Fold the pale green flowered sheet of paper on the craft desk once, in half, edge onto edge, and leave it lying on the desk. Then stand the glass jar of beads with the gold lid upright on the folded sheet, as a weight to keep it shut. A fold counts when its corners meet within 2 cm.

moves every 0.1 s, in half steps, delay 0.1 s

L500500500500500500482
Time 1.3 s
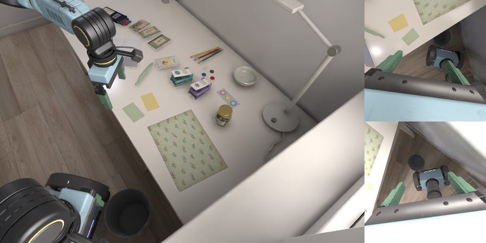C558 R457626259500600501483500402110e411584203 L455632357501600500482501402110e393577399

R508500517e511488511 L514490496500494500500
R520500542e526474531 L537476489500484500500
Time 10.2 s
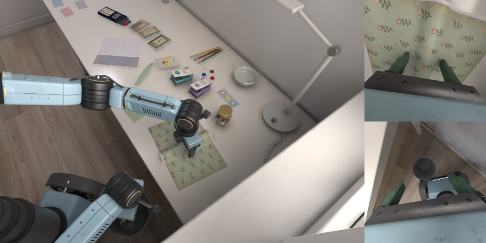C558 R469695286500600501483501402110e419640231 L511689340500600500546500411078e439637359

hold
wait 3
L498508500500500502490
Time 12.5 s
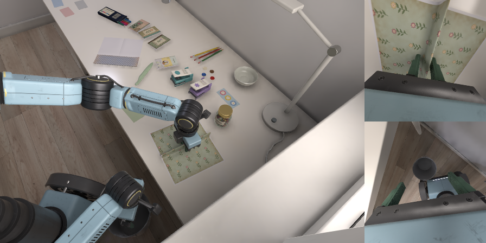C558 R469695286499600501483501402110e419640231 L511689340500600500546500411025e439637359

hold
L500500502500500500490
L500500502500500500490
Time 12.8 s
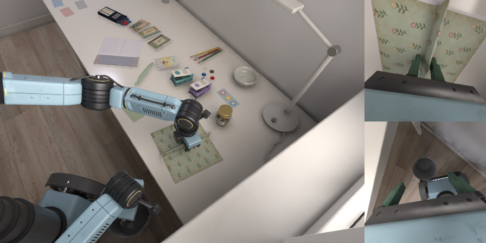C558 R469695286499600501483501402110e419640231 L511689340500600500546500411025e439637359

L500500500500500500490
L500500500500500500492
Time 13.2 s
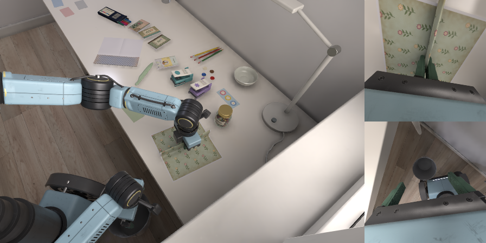C558 R469695286500600501483501402110e419640231 L511688340500600500546500411005e439637359

hold
hold
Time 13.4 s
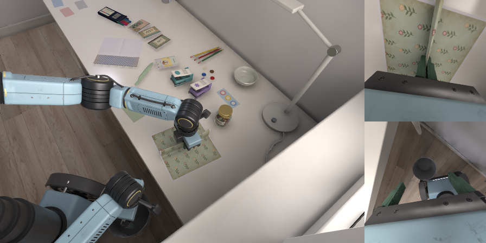C558 R469695286500600501483501402110e419640231 L511688340500600500546500411002e439637359

L502488500498500500500
L502462498494500497500
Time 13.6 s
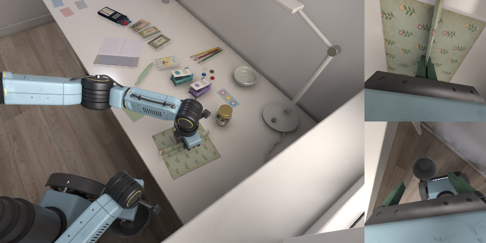C558 R469695286499600501483501402110e419640231 L511688340500600499546499411002e439636359

L503436496485500492500
L505420493476498487500
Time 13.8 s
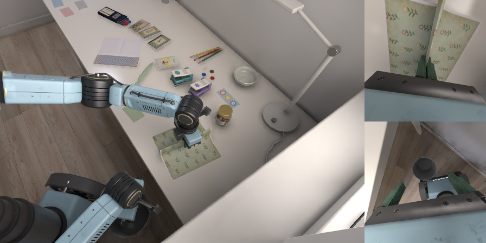C558 R469695286499600501483501402110e419640231 L511681340503600494546493411002e438635362

L507422491465498482500
L507434489457500480500
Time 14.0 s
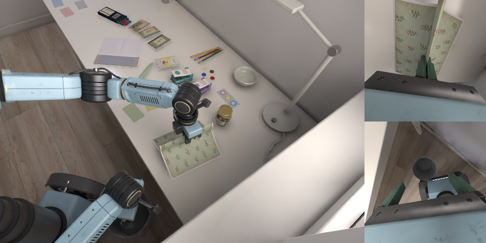C558 R469695286499600501483501402110e419640231 L512672339510598482546480413002e436635367

L507446489452500476500
L507454489452500476500
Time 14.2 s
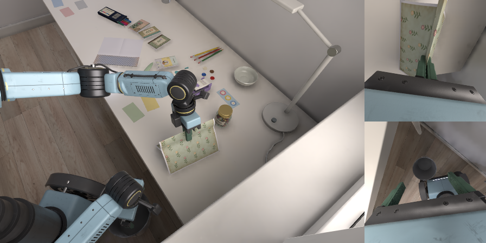C558 R469695286499600501483501402110e419640231 L513666338518592466543461418002e433637371

L505460491452500476500
L505464491452500476500
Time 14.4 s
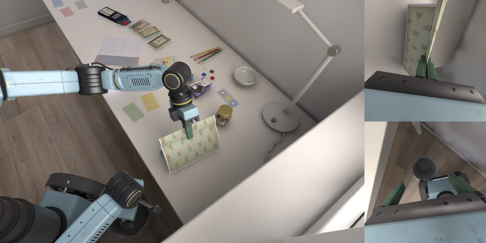C558 R469695286499600501483501402110e419640231 L513661337526583450538444427002e429640375

L505468493452500474500
L505470491450500474500
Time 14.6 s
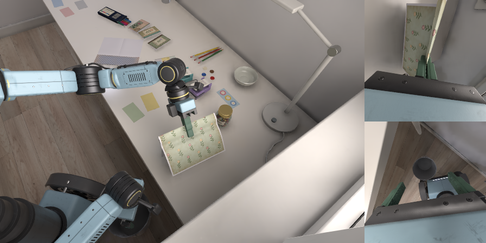C558 R469695286499600501483501402110e419640231 L514658336533570436532428438002e425644377

L503476492450500476500
L505484491452500476500
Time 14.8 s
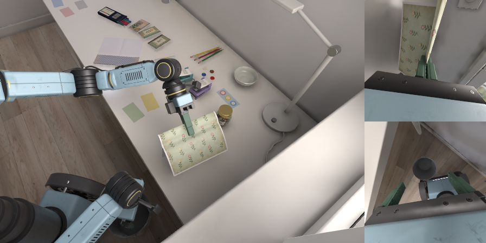C558 R469695286499600501483501402110e419640231 L514655335539554425525416453002e422648376

L503504494454498476500
L501528496457498478500
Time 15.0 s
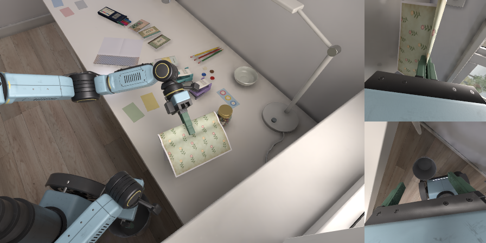C558 R469695286499600501483501402110e419640231 L514654334543536417517407468002e419654374

L498556502470500484500
L493578511494500497500
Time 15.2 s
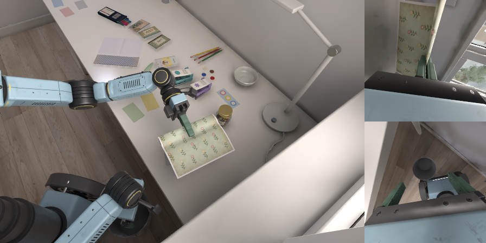C558 R469695286499600501483501402110e419640231 L514660335545522414510403480002e416658370

L489588520515500508500
L484586528535500518500
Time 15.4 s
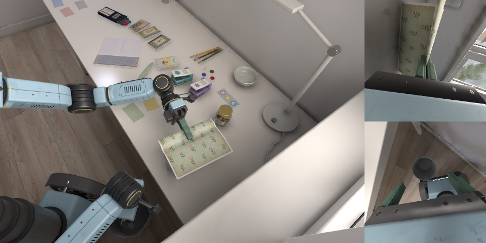C558 R469695286499600501483501402110e419640231 L513669337545527415513404476002e415660370

L482572533543500522500
L484554530546500524500
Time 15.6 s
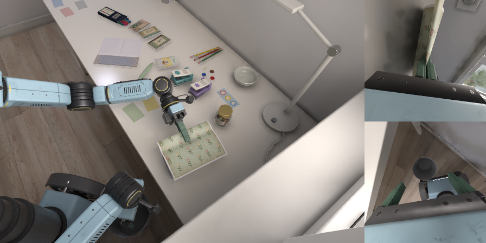C558 R469695286499600501483501402110e419640231 L511677340542544420520410461002e414658374

L489536522541500521500
L492524515532500516500
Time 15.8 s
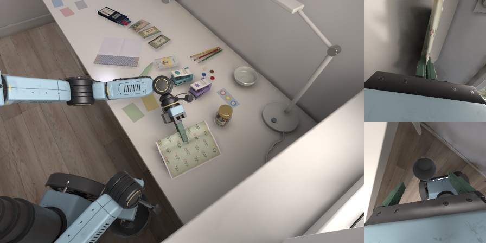C558 R469695286499600501483501402110e419640231 L510682343538559429527419448002e415655376

L495514511520500511500
L497506506e505488509
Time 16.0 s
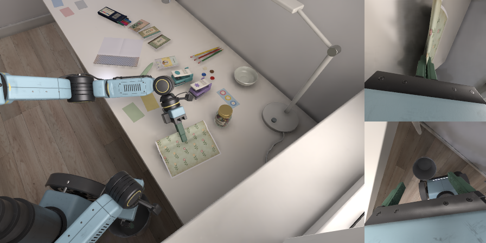C558 R469695286500600501483501402110e419640231 L510684344535566434531425442002e416654377

L500502500502500502500
hold
